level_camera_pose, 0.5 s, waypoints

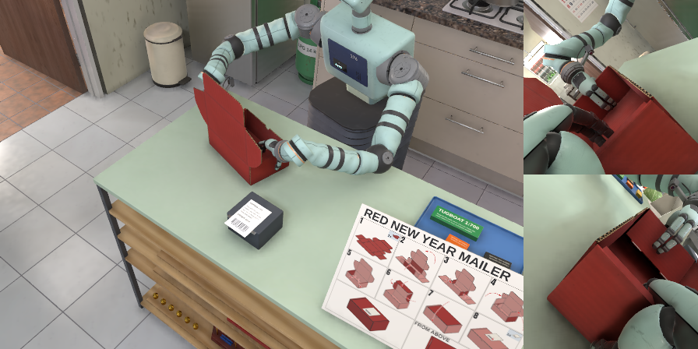R -99 1086 1284, -2 100 3, 58 4 -82, 5, tips 12 29 104, 18 46 106, 4 48 104. L 33 1049 1105, -16 97 20, 60 26 -76, 61, tips 12 -2 105, 17 -77 105, 3 -75 105. Base. Camera 1102, 0 71 70, 100 -1 0
R475772571498600503558504418005t500500500i500500500m500500500 L508762526484597520560526424061t500500500i500500500m500500500 B500500500

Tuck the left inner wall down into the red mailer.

R475773571498600504558504418000t501511496i499491496m500499500 L509764525492599510560513421052t500494500i500507500
